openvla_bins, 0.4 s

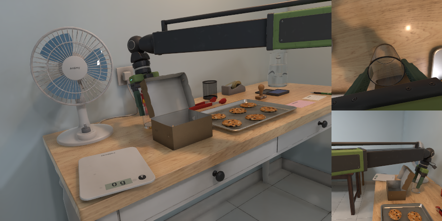R -53 -1 928, 23 97 4, 83 -21 52, 79. Camera 308, -9 -96 -26

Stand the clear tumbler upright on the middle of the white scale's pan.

125 99 121 126 128 127 174
